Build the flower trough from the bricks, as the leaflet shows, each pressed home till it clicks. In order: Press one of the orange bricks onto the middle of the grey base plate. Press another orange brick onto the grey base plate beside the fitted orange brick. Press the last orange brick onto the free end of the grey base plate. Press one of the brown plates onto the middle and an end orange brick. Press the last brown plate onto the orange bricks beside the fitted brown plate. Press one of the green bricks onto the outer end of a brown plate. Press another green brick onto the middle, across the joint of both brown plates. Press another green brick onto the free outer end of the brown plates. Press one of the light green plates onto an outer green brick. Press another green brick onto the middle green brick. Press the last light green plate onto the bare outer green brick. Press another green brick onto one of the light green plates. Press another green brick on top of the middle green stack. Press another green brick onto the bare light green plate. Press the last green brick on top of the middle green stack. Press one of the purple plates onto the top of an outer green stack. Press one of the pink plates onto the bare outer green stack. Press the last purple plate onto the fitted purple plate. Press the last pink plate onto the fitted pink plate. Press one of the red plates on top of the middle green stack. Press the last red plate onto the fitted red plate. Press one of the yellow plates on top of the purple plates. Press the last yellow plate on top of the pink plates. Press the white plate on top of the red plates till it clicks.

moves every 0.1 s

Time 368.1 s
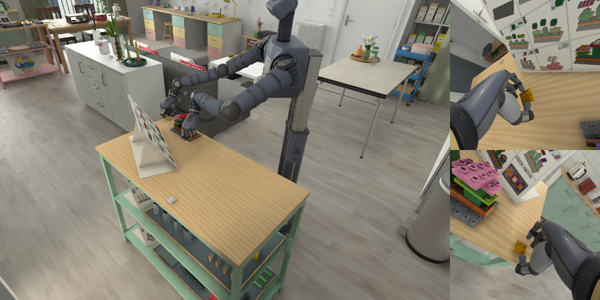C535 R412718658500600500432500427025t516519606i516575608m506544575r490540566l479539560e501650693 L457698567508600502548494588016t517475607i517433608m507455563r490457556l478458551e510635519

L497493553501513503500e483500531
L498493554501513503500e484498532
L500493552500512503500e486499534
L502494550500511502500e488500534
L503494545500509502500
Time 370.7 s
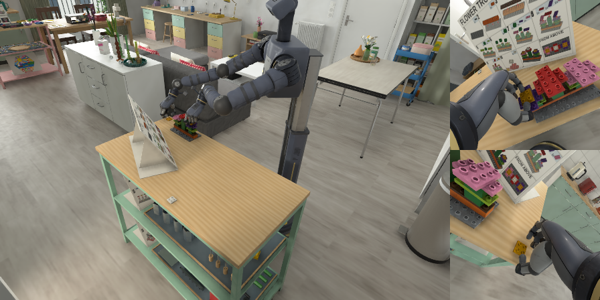C535 R412718658500600500432500427025t516519606i516575608m506544575r490540566l479539560e501650693 L457699604494600506568500573016t517475607i517433608m507455562r490457556l478458551e502640544

L500501499
L500502499
L501502499t500495497
Lt500494497i501508497
Lt500493497i502509497
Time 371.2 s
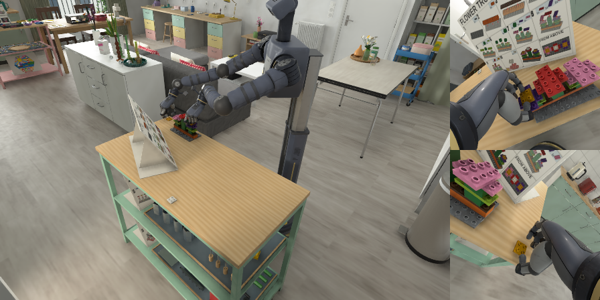C535 R412718658500600500432499427025t516519606i516575608m506544575r490540566l479539560e501650693 L457700604494600506568500573016t517475607i517433608m507455562r490457556l478458551e502640543

L500502500500500499500t500492497i502510496
Lt500491496i502511495
L500502500t500489496i502512495
hold
hold
Lt500495498i500506498
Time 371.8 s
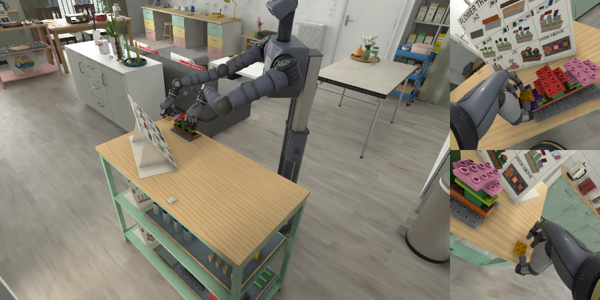C535 R412718658500600500432499427025t516519606i516575608m506544575r490540566l479539560e501650693 L457700604494600506568499573016t517475607i518433608m507455562r490457556l478458551e502640544

L500501500t499500500i499500500
L500499500t500502500i500498500
L500496500t500503500i500497500
L500492500t500504500i500496500e497493499
L500490500t500502500i499496500m500501505r500501502l500502503
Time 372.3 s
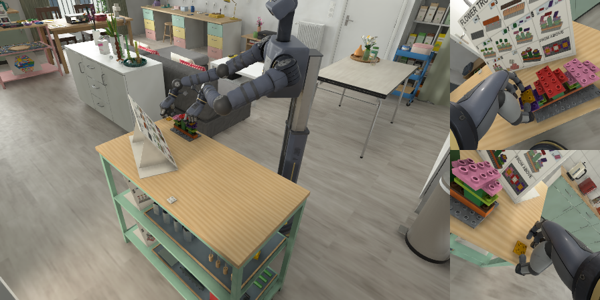C535 R412718658500600500432500427025t516519606i516575608m506544575r490540566l479539560e501650693 L457698604495600507568499573020t517478607i518430608m507455562r490457556l478458551e502639543

Lm500501506r500503504l500501503
L500498500m500500506r500502506l500501504
Lm500500506r500501503
Li500500499m500500506r500500502l501502504
Lt500495500i500505500r500500504l501501504
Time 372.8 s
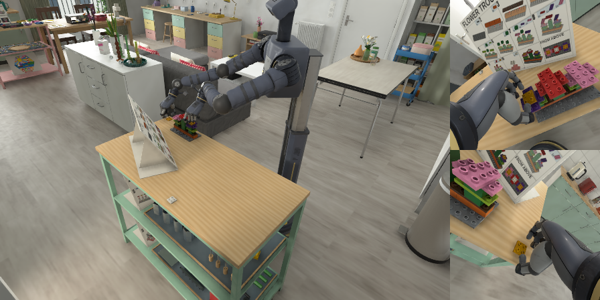C535 R412718658500600500432500427025t516519606i516575608m506544575r490540566l479539560e501650693 L457696604495600506568499573022t517479607i517427608m507456572r490460562l478460556e501638543

L500499500i500505500l501501503
L500498500i500505500
Li501505500
L500500500t501499500i501505500
L500501501t501498500i501505500
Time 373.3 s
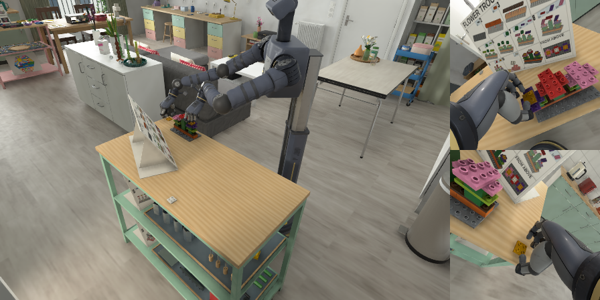C535 R412718658500600500432500427025t516519606i516575608m506544575r490540566l479539560e501650693 L457696604495600506568499573013t517474607i518435608m507456574r490460566l479461559e501637543

L500502501t500497500i500505500
L500503500t500496500i500505500
L500505500t500496500i501505500
L500508500t500496500i501505500
L500510500t500496500i501505500
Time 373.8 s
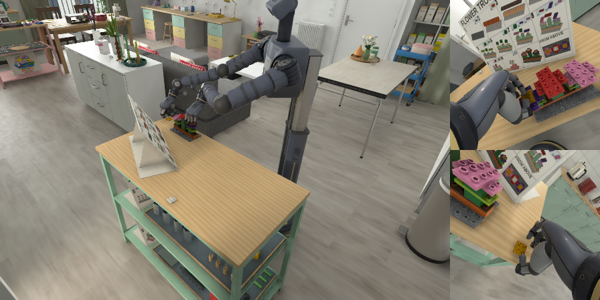C535 R412718658500600500432500427025t516519606i516575608m506544575r490540566l479539560e501650693 L457698604494600507568499573003t518468607i519444608m507456574r490460566l479461559e502639544

L501512499t500496499i500505500
L502516499t500497500
L502519500t500497500i500502501
L503521500t500497501
L503521500
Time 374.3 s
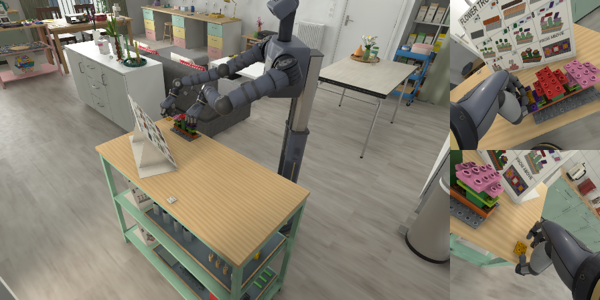C535 R413717657499600500432499427025t516519606i516575608m506544575r490540566l479539560e501650693 L456700603492599507568500574000t519463604i520449604m507456574r490460566l479461559e502640544

L502519501t499498503
L502514501499501497500
L502508501
L501501501t499498501i499496503e498496501
L501495501t499497501
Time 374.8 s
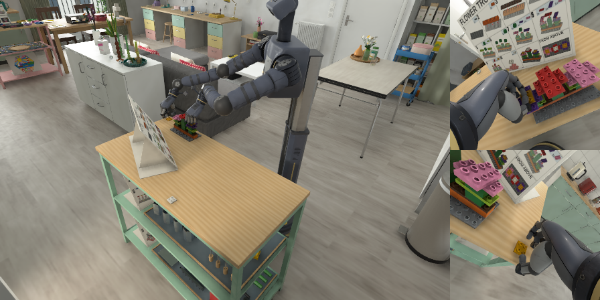C535 R412718658500600500432500427025t516519606i516575608m506544575r490540566l479539560e501650693 L456699604494600507568499573000t519460606i519448606m507456574r490460566l479461559e502639543

L501492500t498499500i499498502
L501492500t500498498i501504499m499500499r500500499l500500499
L500495499t501494496i502509496m500500497r500500497l500500497
L500498500t501490494i502510494m500500497l501500497
Li501509495m500500497r500500497
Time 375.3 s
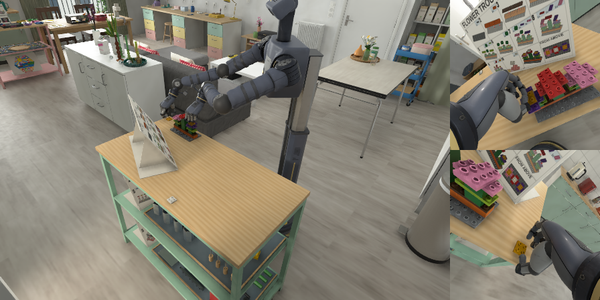C535 R412718658500600500432500427025t516519606i516575608m506544575r490540566l479539560e501650693 L457696604494600506568499573000t518459605i520449607m506456571r490460563l479461557e501638543

Lm500500497r500500497l501499497
Ll500500498
R501496500 L501496500499500499500t501498499i500501498m500501500r499500500l501500500
R501493500501500499500 L500491500498501499500t500510501i498487501m500500503r500500502l500500503
R500498500 L496489499498504499500t499521501i497479501m500500505r500501503l500500503
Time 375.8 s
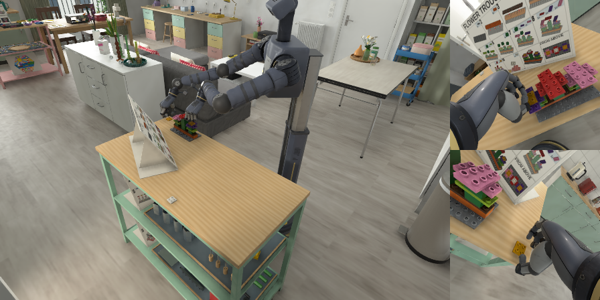C535 R412716658500600500432500427025t516519606i516575608m506544575r490540566l479539560e501649694 L457695604495600505569499573000t518460606i519446606m506457570r490460562l479461556e501637544

R500505500 L492490497498508498500t499521501i497480501m500501503r500500502l500500503
R500506500 L486493491497511498500t499513501m500500502r500500502l500500502
L483497487497512499500t499505500m500500501r500500502l500500502
L490501488498509499500r500500502
L499503492499505499500t500500499
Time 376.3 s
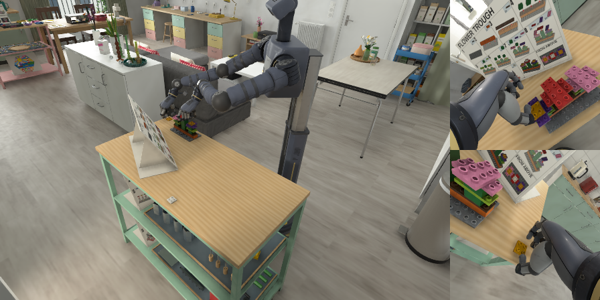C535 R412718658501600500432501427025t516519606i516575608m506544575r490540566l479539560e501649693 L451692599499600501580500559025t516481607i516426608m506457574r490460565l479461560e500632539

L503503497499503499500
hold
R500500500
hold
hold
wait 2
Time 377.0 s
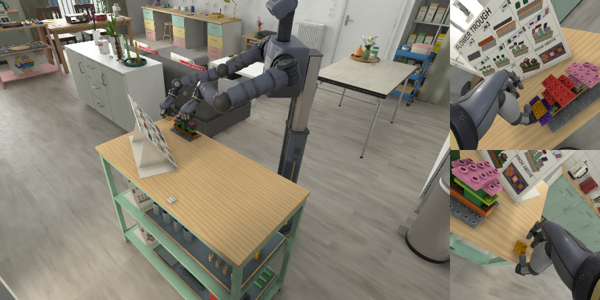C535 R412718658501600501432501427025t516519606i516575608m506544575r490540566l479539560e501649692 L452693598500600500582500557024t516481606i516426608m506457574r490460566l479461560e501632538

R500499499
hold
hold
hold
R500504501504500504500
R500508501508500508500
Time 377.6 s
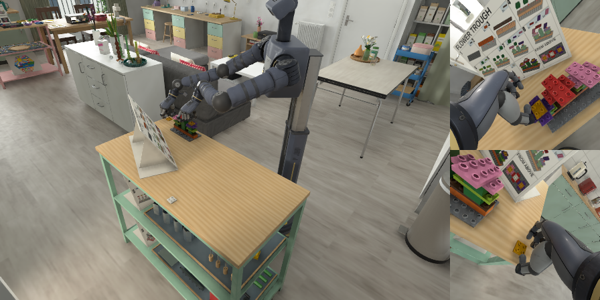C535 R412719658497600505432501427025t516519606i516575608m506544575r490540566l479539560e502650693 L451693598500600500582500557024t516481606i516426608m506457574r490460566l479461560e501632538

R501510501509500510500
R501510500509500510500
R502509500509500510500
R502506498508500510500
R501503499505500506500
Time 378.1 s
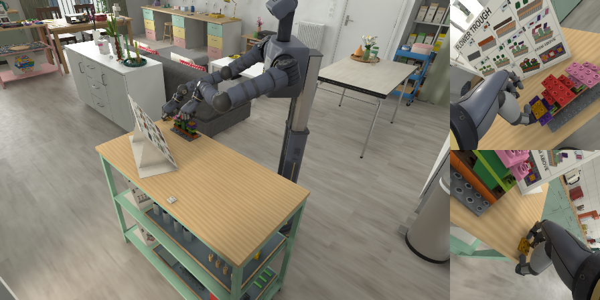C535 R412723658479596520432500427025t516519606i516574608m506544575r490540566l479539560e507655698 L452693598500600500582500557024t516481606i516426608m506457574r490460566l479461560e501632538

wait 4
R500501500
Ri500501500
hold
hold
Rt500504500i500496500
R501501500
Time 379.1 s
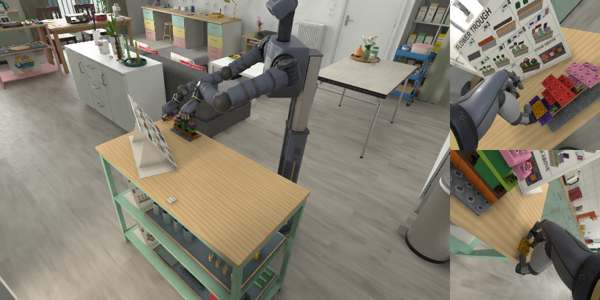C535 R412723658478596520432500427024t516520606i516574607m506544575r490540566l479539560e507655698 L452693598500600500582500557024t516481606i516426608m506457574r490460566l479461560e501632538

Ri500495500
Ri500496500
Rt500503500i500496501
Rt501503500i501496501
Rt501502500i501496501
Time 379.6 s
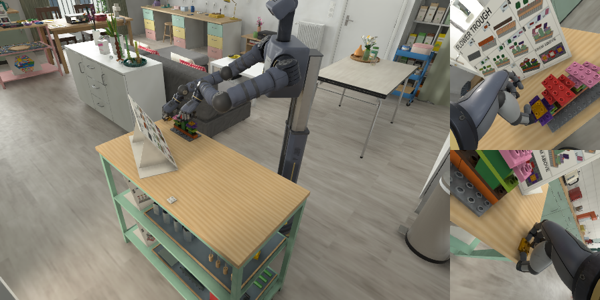C535 R412723658478596520432500427016t517525607i518568608m506544575r490540566l479539560e507655698 L452693598500600500582500557024t516481606i516426608m506457574r490460566l479461560e501632538

Rt500501499i500497499m500500499r500500499l500500499
Rt500506498i501494497m500500497r500500497l501500497
Rt501510496i502491495
Rm500500497r500500497l501501497
Rt501511497i502488496m500500497r500500497l501500497
Rm500500497r500500497l500500498
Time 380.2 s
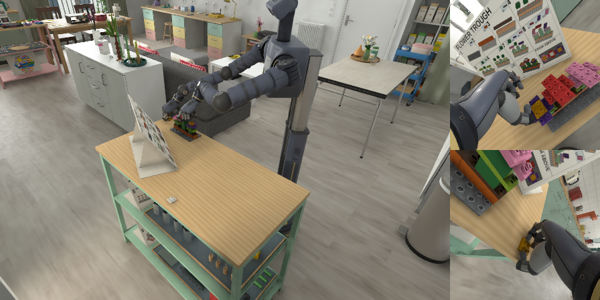C535 R412723658478596520432500427015t517525606i518568607m506544570r490540562l479540556e507655698 L452693598500600500582500557024t516481606i516426608m506457574r490460566l479461560e501632538

Rm500500497r500500497l500500498
hold
R500500500499500499500m500500497r500501497l500501498 L499500495500499500500
R499497501498500498500 L499500487e502496489
R500491499497500497500i501489495m500500497l500501498 L499502476500496500500e504496483
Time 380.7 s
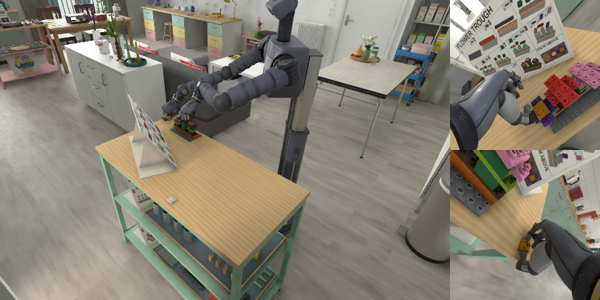C535 R412723659480596519432500427015t517525607i518567608m507544566r491541558l479540553e507655698 L451693596500600500582500558024t516481606i516426608m506457574r490460566l479461560e501632536

R501483495497500497500t500508497i501492496m500500497r499501499 L500503464500491500500e507498478
R505478489497499497500t500505498i501495498r499501499l500501499 L501504454500487500500
R509476481496499496500m500501498l500501499 L500504448500485500500
R512474475496499496500r500501499 L499505446500484500500
R514471470497499496500r500502499 L499505446500484500500e515497472
